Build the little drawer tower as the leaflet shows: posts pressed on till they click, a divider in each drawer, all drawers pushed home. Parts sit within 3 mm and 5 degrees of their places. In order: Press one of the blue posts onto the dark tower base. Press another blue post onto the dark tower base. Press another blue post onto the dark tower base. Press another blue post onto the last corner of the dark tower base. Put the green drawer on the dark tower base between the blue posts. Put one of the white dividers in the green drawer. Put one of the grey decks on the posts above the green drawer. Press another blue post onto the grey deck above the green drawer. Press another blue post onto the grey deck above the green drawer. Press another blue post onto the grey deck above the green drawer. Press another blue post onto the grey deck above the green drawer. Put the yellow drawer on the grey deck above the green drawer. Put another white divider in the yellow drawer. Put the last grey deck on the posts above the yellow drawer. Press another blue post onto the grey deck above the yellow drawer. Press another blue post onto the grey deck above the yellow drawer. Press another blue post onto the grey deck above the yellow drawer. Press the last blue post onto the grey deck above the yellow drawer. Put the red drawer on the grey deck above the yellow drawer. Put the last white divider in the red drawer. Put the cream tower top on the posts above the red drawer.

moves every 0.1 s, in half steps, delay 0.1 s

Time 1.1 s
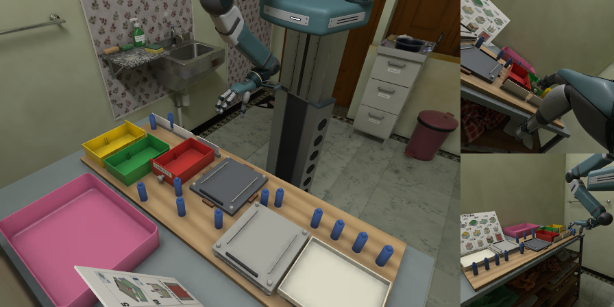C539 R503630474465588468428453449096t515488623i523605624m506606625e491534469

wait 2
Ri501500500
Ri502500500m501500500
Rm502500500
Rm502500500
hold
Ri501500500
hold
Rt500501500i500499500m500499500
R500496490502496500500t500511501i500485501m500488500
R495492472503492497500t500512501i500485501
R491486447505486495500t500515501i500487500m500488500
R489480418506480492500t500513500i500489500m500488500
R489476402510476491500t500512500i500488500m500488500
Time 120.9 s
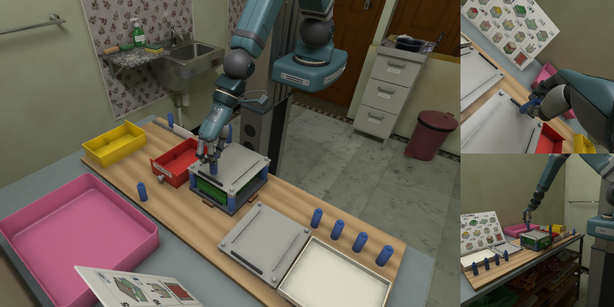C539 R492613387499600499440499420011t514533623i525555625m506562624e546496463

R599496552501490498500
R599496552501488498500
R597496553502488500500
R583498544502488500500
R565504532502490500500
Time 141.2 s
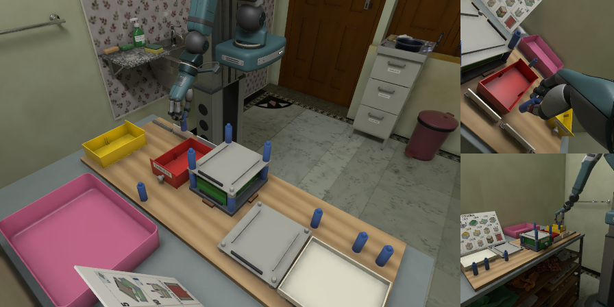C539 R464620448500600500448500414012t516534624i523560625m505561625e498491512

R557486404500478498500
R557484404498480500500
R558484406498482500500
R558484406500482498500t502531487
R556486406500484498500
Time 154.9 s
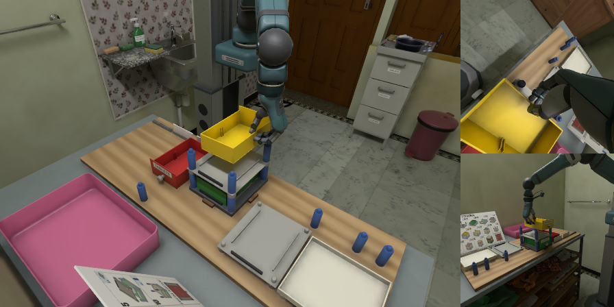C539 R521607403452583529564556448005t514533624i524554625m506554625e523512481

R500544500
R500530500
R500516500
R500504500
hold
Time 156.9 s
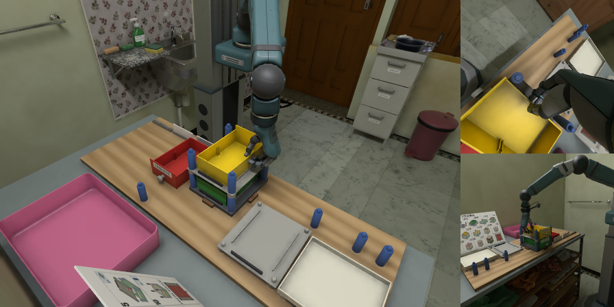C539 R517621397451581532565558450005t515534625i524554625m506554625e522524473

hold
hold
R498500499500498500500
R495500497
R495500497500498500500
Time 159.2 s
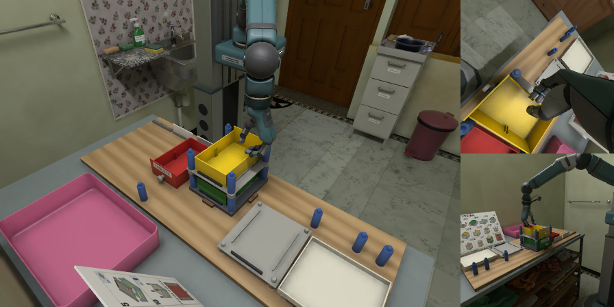C539 R514611398453582531563556446016t515531624i524563625m506563625e520517477

R455502552485530497500
R451502555485532497500
R451502555485534497500
R453502554485532497500
R453504554485532497500
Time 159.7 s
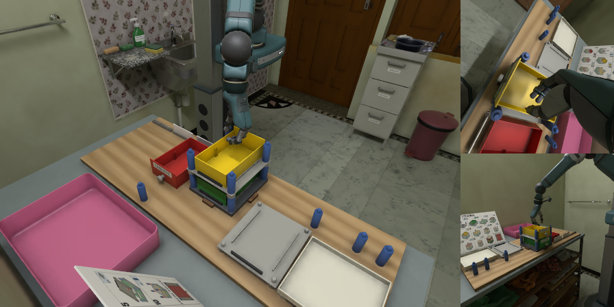C539 R501611414464588532543545422016t515531625i524562625m506563625e514503489

R451508555485532497500
R451510553485532497500
R453516552485532497500
R453520552485532497500
R453522552485532497500
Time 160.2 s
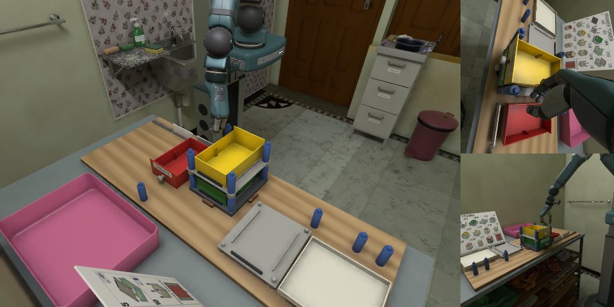C539 R489615428476593527517532407016t515531625i524562625m506563625e509495500

R453522552485532497500
R455524552485532497500
R455524552485532497500
R453524552483532498500
R455524552483532498500
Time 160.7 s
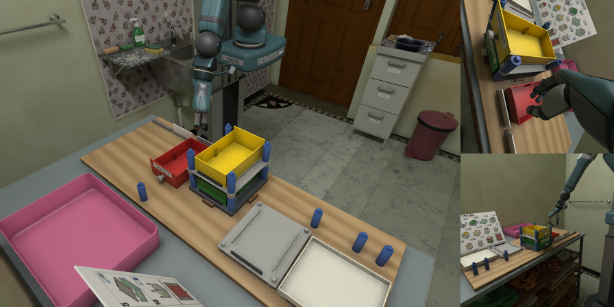C539 R479620440485597520491519402016t515531625i524562625m506563625e504492506

R455524552485532497500
R455524552485532497500
R455524552483532498500
R455524554484532500500
R457524553484532500500
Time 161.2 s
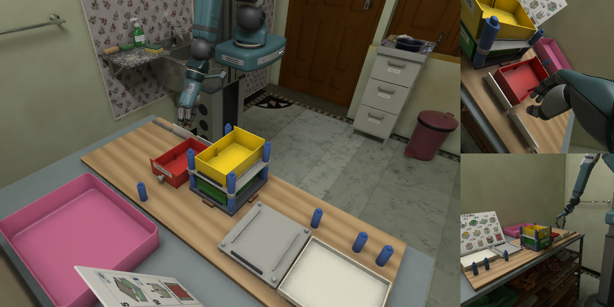C539 R467627453492599508461504408016t515531625i524562625m506563625e497493508

R458522549484530500500
R465518541485526499500
R473514531490520500500
R484508520
hold
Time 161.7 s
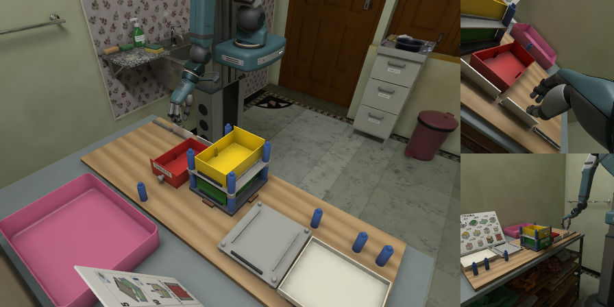C539 R458632464494600495439492421016t515531625i524562625m506563625e489496508

R499500502500500500500
hold
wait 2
R500512500
R502526501
R502538501
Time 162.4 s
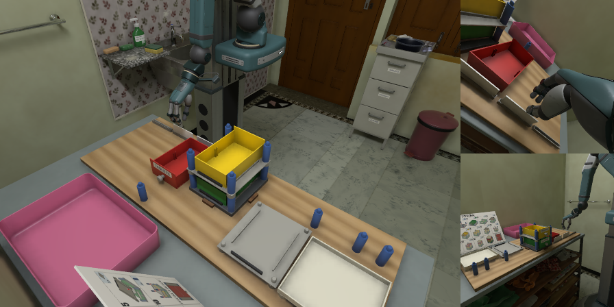C539 R458634465494600495438492422016t515531625i524562625m506563625e488497507

R502544501498500500500
R502540501
R500530502
R500516500
hold
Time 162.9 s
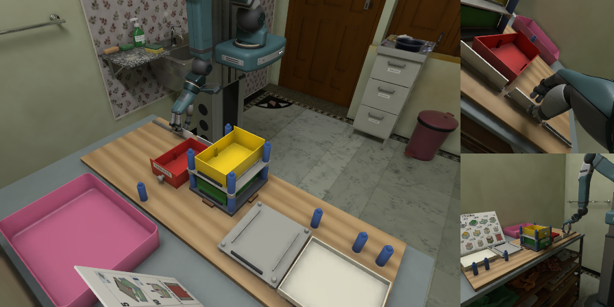C539 R458644466493600494438491422016t515531625i524562625m506563625e482506500

hold
Rt500506500i500495500m500496500
hold
Rt500506500i500494500m500496500
Rt500506500i500494500m500495500
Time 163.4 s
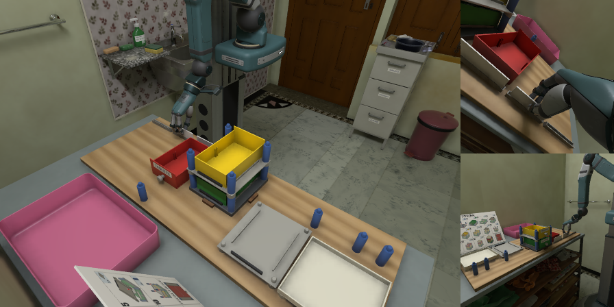C539 R458644466493600494438491422008t515536625i524558626m506559625e481507500

Rt500505500i500494500
Rt500505500i500494500m500495500
Rt500501499i499499499m500495500
Rt500503499i499497499m501500500
Rt501510496i498494497m500498498
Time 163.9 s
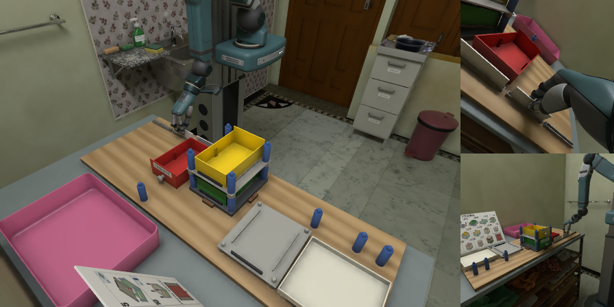C539 R458644466493600494438491422000t515538625i524554626m506554626e481506500

Rt501517494i498492497m500496497
Rt502520492i498490496m499493496
Rt502519493
hold
Ri497490496
hold
R500498500
R500488500
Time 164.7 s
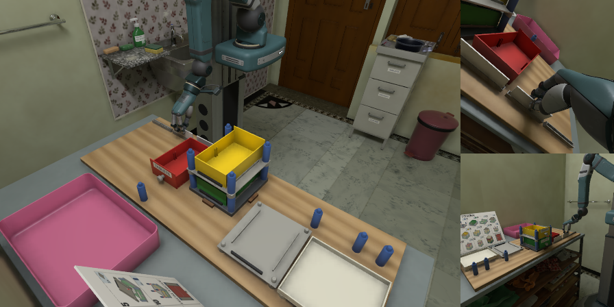C539 R458644466493600494438491422000t515541625i525553626m506554625e481507500

R500474500
R498456499
R492440494
R478430485502498501500
R463426474503498503500
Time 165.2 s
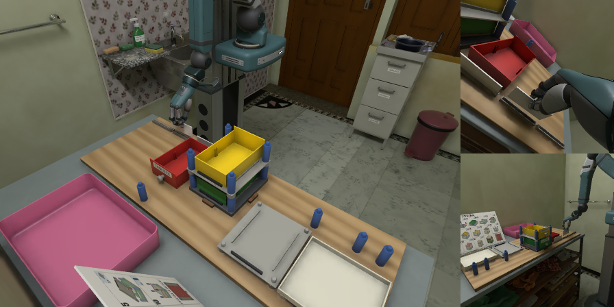C539 R457635465493600494438491422000t515541625i525553626m506554625e486499506

R453422468503498503500
R450418465503498503500
R450416465503498503500
R453420468503498503500
R463440476
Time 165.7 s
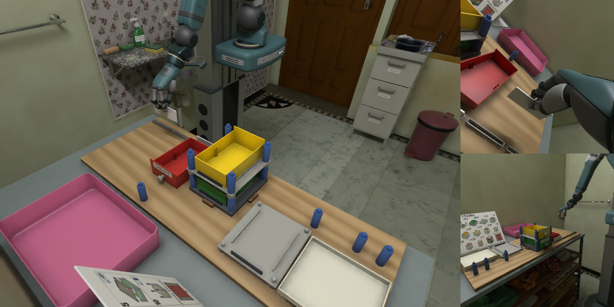C539 R446616458490599496440491421000t515541624i525553626m506554625e495489518

R475460483500500502500
R488480493
R496494499
hold
hold
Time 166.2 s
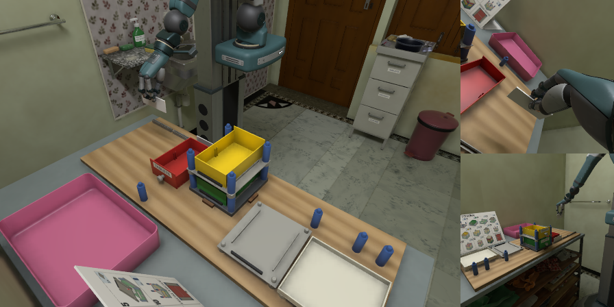C539 R439604453489599498441491420000t515541624i525553626m506554625e497487522

hold
B502500500
B509500500
B520500500
B530500501
B540500501
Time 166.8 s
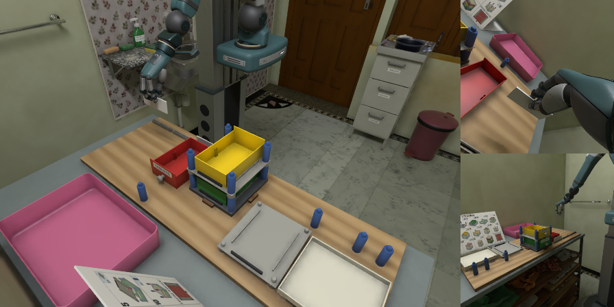C539 R442604451489599497440491420000t515541624i525553626m506554625e501487519

B548500501
B555500501
B560500501
B565500501
B567500502
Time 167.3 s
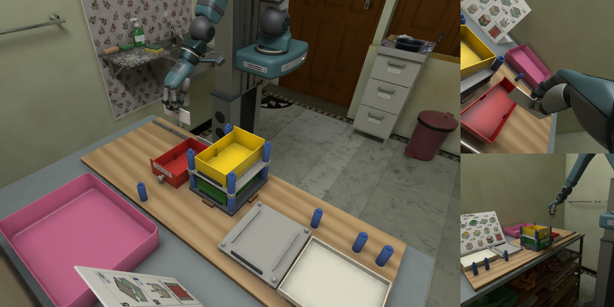C539 R464604433489599497441491420000t515541624i525553626m506554625e522487502

B567500502
B566500501
B564500501
B560500501
B554500501
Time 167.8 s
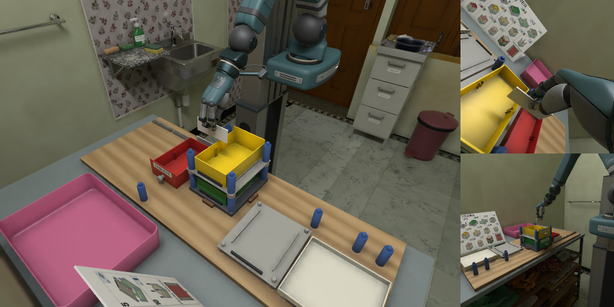C539 R490604413489599497441491420000t515541624i525553626m506554625e550487480

B546500501
B537500501
B528500501
B518500500
B508500500
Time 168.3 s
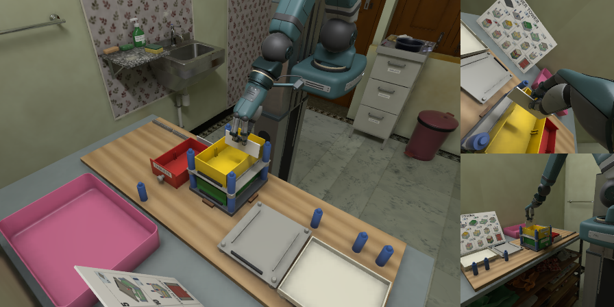C539 R511604397488599498441491419000t515541624i525553626m506554625e569487465

hold
hold
hold
hold
R488502511500504500500t503517493i497489496m500492496
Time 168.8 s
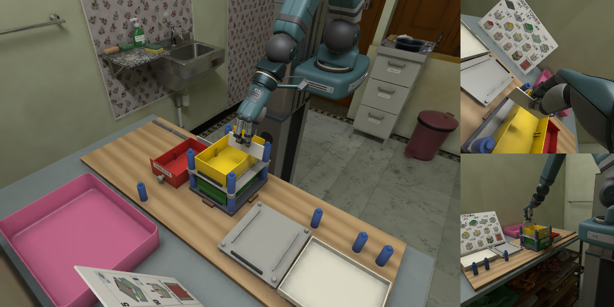C539 R513604395489599497441491419000t515541624i525553626m506554625e571487464

R473504523500508500500
R460506532500510500500
R455506535500512502500
R464508529500510502500
R478510520500506500500
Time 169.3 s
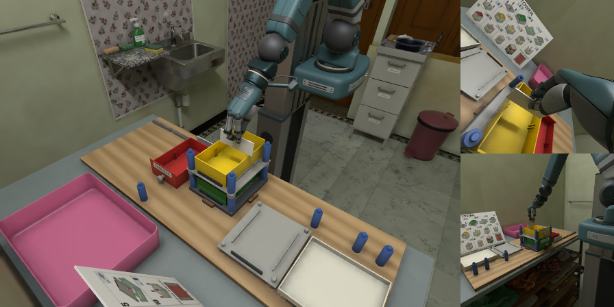C539 R506605401488599498436491424000t515540625i525552626m507554625e568487465

R488508511
R495502503
hold
hold
hold
R500500500498502499500
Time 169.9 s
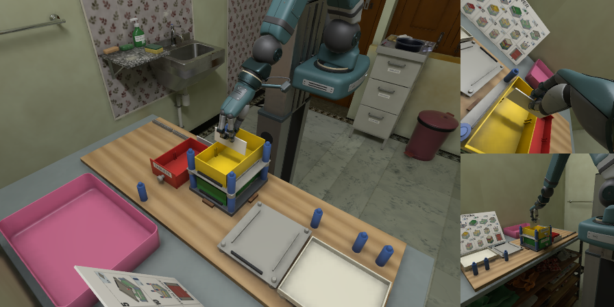C539 R503607403488599499434491426000t515540625i525552626m507554625e566488465

R500500500497506497500
R498502500497506497500t504518493i496491496
R498502500497506497500
R500500500498504499500
hold
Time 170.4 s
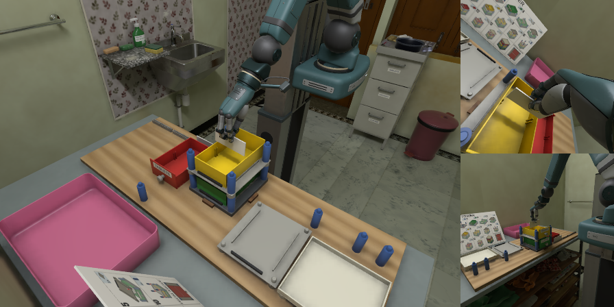C539 R502607403490599497430491429000t516540625i524552626m507554625e566488465

hold
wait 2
R500500500502498501500
R502500500502496501500
R501500498502496501500
hold
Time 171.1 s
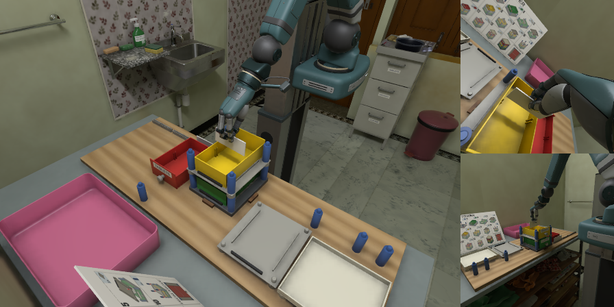C539 R503607403490599497431491428000t516540625i524552626m507554625e566488465

R500500500
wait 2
R500502502
R499506502
R498510500
R500510500
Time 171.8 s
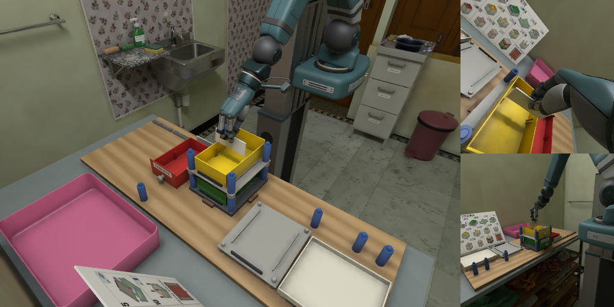C539 R503608403489599498432491427000t516540625i524552626m507554625e565488465

R502508500
R504506499
R502512500
R500520500
R500526498
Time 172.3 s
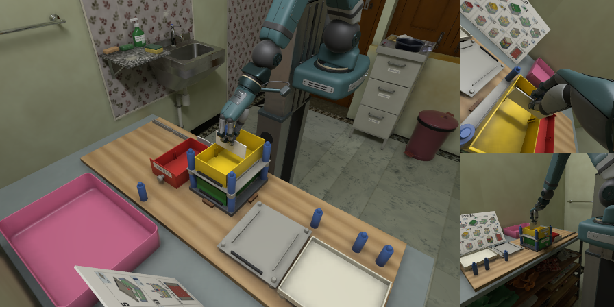C539 R503610403489599498432491427000t516540625i524552626m507554625e564489463

R500526500
R500516500i498491497m498491496
hold
hold
hold
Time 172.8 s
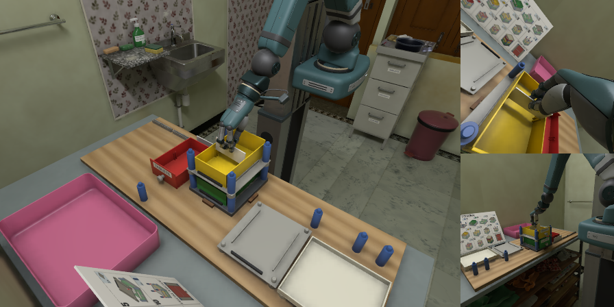C539 R503615403489599498432491427000t516540625i525552626m506554625e561492460

R500512500502500500500
R498524500
R498526500502500500500
R498520500
R500514500
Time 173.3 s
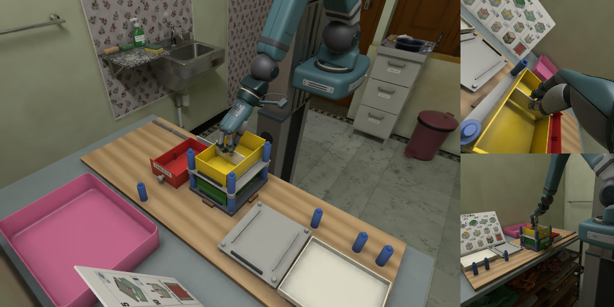C539 R503619403490599499432492427000t516540625i525552626m505554625e559494458

R500510502
hold
R500502500
hold
hold
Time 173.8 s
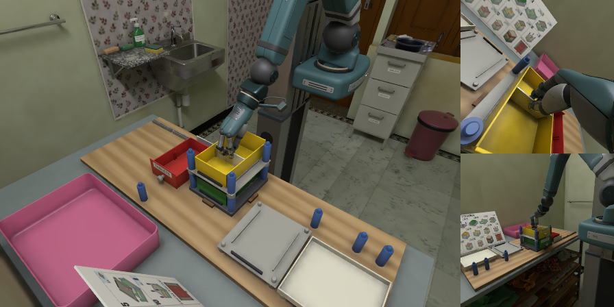C539 R503621403490599499432492427000t516540625i525552626m505554625e557495457

Rt503514495i498493497m500494496
Rt501505499i499498499m500498499
Rt500499500i500501500m500501500
Rt500497500i500503500m500503500
Rt500495499i501506500m500505500
Rt500492499i500510499m500509500
Ri499509500m501506501
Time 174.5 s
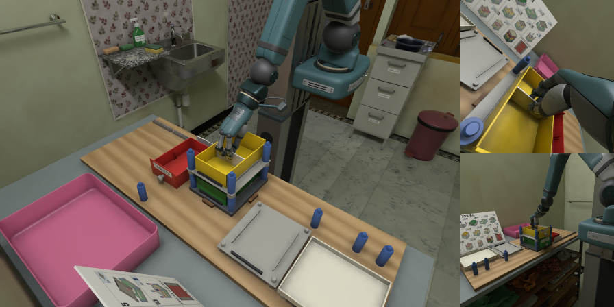C539 R503621403490599499432492427006t515536624i525556626m505558625e557495457

Rt500496500i499505500m501503500
R500496500t500499500i499501500
R500482500
R501468498t500497500i499503500m500503500
R503460485501498498500
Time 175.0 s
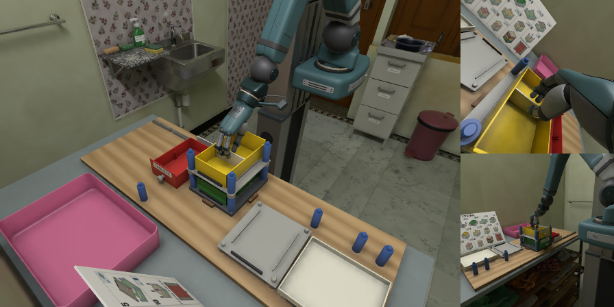C539 R502619403490599499432492427017t515531624i524563625m506563625e558494458

R503458470503496495500
R506466447506494490500
R508476430507494488500
R509484416509492486500
R511490409511492485500
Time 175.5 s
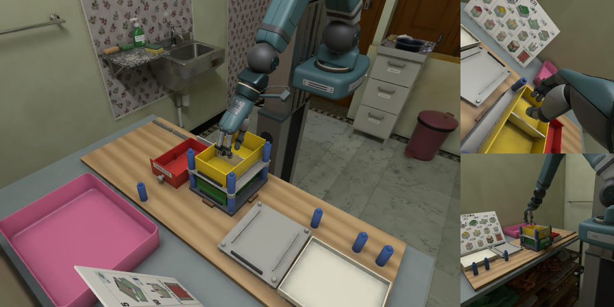C539 R504610391498600503435501424023t515528624i523566626m506565625e562492458

R513504415509494486500
R512520423507496488500
R512538423507496488500
R511552419509496487500
R513556415510496489500
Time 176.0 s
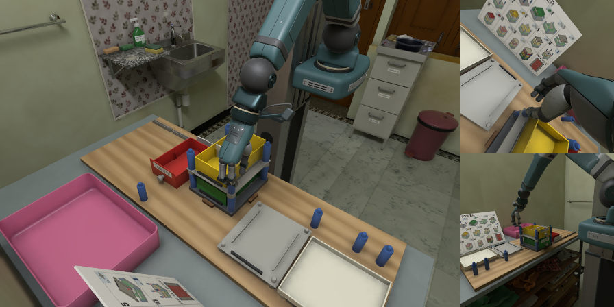C539 R507615369510599513440517421023t515528624i523566626m506565625e558502444

R513556415510496489500
R511556417510498489500
R511556417510498489500
R511554415510498489500
R511552419510498491500
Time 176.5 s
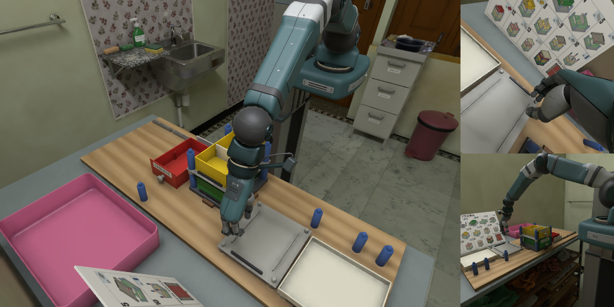C539 R511631346520595525445532423023t515528624i523566626m506565625e553526426

R510540438507500494500
R505526460503500497500
R501510479
R501502494500500500500
hold
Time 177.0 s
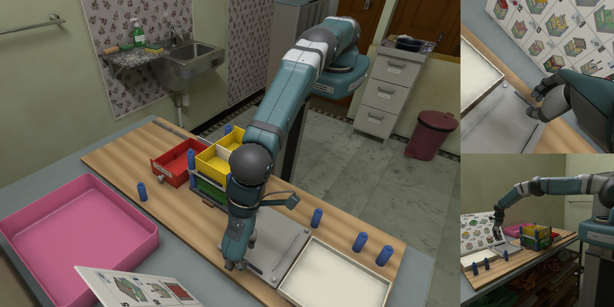C539 R512639335524592530448539424023t515528624i523566626m506565625e553553417

hold
hold
hold
R500510498
R500522498
R500536498
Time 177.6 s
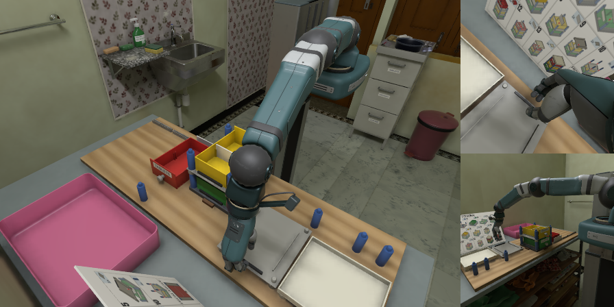C539 R512639334525592530447539424023t515528624i523566626m506565625e553554417

R500542500498500500500
R500538500
R500526500
R500514500
R500504500
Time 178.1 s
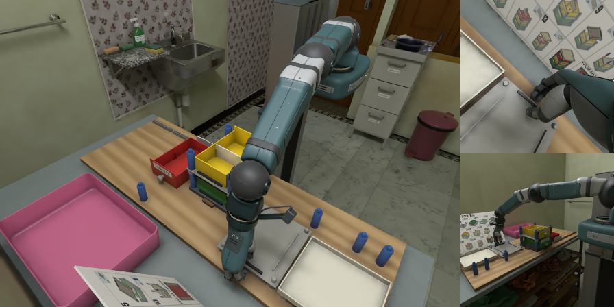C539 R512649334524592530447538424023t515528624i523566626m506565625e552561416

hold
Rt500505500i500495500m500495500
hold
Ri500494500m500495500
Rt500504500i500494500m500495500
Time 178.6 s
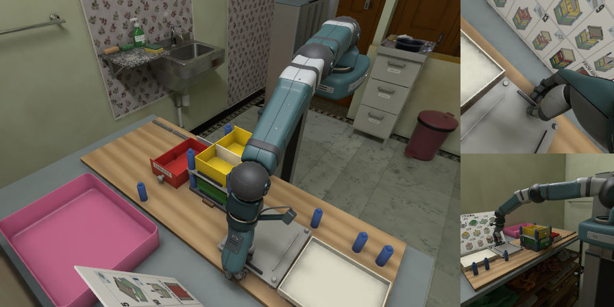C539 R512649334524592529447538424015t515532624i523562626m506561625e552561416

Rt500503500i500494500m500495500
Rt500503500i500499499m500495500
Rt500502499i500497499m500499499
Rt501510497i499495498m500497498
Rt502516494i499492497m499494496
Rt502518494i498491497m499493496
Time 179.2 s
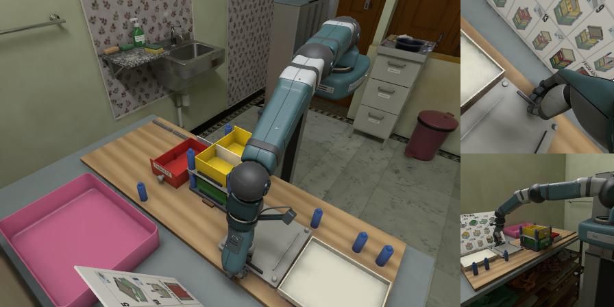C539 R512649334524592529447538424008t515534624i524557625m506557625e552561416

Rm499493497
hold
hold
Rm500493497
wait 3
R502498500
hold
hold
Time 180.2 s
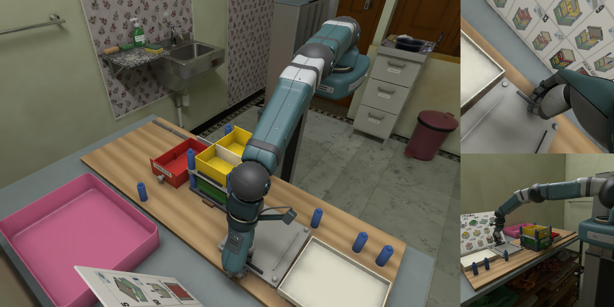C539 R512649334524593529447538424007t515535624i523557625m506556625e552561416

hold
R500492502
R500486502
R500482500
R500484500
R500490500
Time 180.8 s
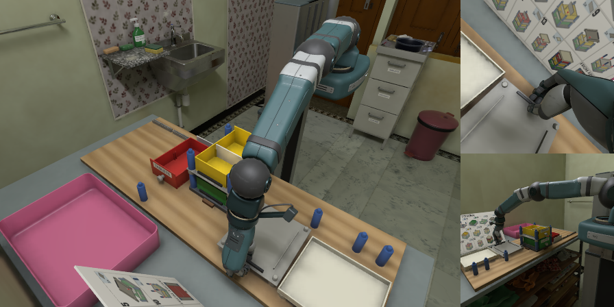C539 R512647334524593529447538424007t515535624i523557625m506556625e553559416

hold
R500498502
hold
hold
hold
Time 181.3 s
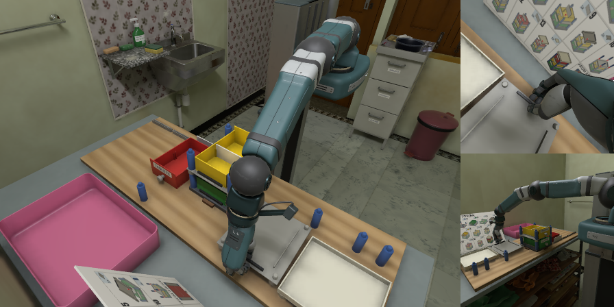C539 R512646334524593529447538424007t515535624i523557625m506556625e553558416

R500482500
R500462500
R502440501
R503428505t501517494m500494497
R512430516501502498500
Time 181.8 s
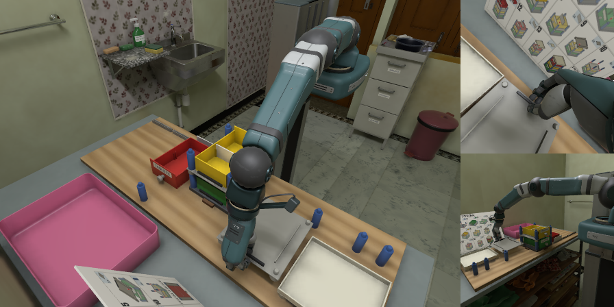C539 R512638334524593529447538424007t515535624i523557625m506556625e553552417

R522440530503502497500
R534442549503502497500
R546440563503502497500
R550438570505502497500
R550440570505502497500
